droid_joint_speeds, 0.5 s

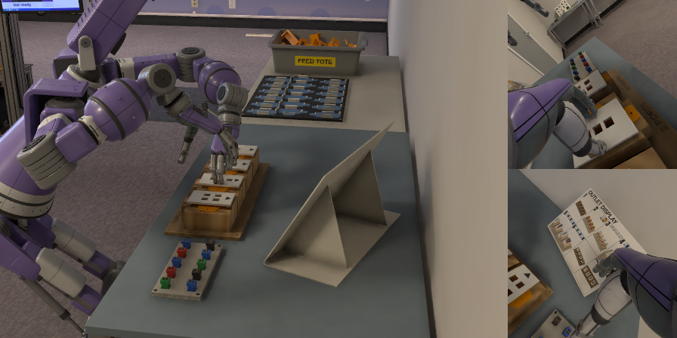R joints 118 91 -54 123 87 -84 33, 431 -360 248, 0 0 -100, 100 0 0, 96, tips 15 -12 123, 21 106 124, 4 106 125, -13 107 122. L joints 127 18 -97 90 116 -54 -40, 465 -99 93, 0 0 -100, 24 97 0, 47, tips 15 -16 125, 24 -78 125, 6 -78 125, -10 -40 67. Torso joints 333. Base. Camera 441 -1828 843, 6 92 -39, 100 -7 0

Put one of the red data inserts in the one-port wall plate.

[0.00, 0.00, 0.00, 0.00, 0.00, 0.00, 0.00, 0.00, 0.000, 0.000, 0.000, 0.000, 0.000, 0.000, 0.000, 0.000, 0.000, 0.000, 0.000, 0.000, 0.16, 0.00, 0.05, -0.01, 0.13, -0.10, 0.03, 0.50, 0.000, 0.000, 0.000, 0.000, 0.004, 0.000, 0.000, 0.000, 0.000, 0.000, 0.000, 0.000, 0.001, 0.000, 0.000, 0.000]
